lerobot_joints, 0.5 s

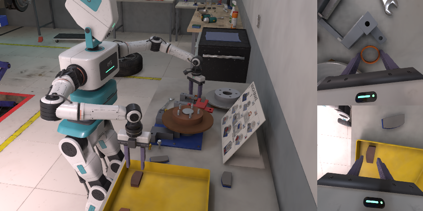R joints 104 70 -110 99 -86 82 -69, 443 -403 87, -1 1 -100, 99 12 0, 52. L joints 90 56 -108 64 -82 73 -122, 526 479 12, 0 0 -100, -79 61 0, 74. Torso joints 357. Base. Camera 840 -1330 909, -27 84 -47, 95 30 0
{"right_j1.pos": 104.0, "right_j2.pos": 69.9, "right_j3.pos": -110.3, "right_j4.pos": 98.7, "right_j5.pos": -85.6, "right_j6.pos": 82.3, "right_j7.pos": -69.0, "right_grip.pos": 41, "left_j1.pos": 89.7, "left_j2.pos": 56.4, "left_j3.pos": -108.4, "left_j4.pos": 63.5, "left_j5.pos": -81.5, "left_j6.pos": 73.1, "left_j7.pos": -122.1, "left_grip.pos": 58, "t1.pos": 356.8, "forward.pos": 0.0, "left.pos": 0.0, "turn_left.pos": 0.0}

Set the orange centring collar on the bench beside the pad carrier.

{"right_j1.pos": 103.8, "right_j2.pos": 68.6, "right_j3.pos": -109.5, "right_j4.pos": 98.7, "right_j5.pos": -84.6, "right_j6.pos": 82.0, "right_j7.pos": -67.3, "right_grip.pos": 45, "left_j1.pos": 90.4, "left_j2.pos": 56.6, "left_j3.pos": -108.2, "left_j4.pos": 63.6, "left_j5.pos": -81.5, "left_j6.pos": 73.9, "left_j7.pos": -122.2, "left_grip.pos": 72, "t1.pos": 356.6, "forward.pos": 0.1, "left.pos": 0.1, "turn_left.pos": 0.0}
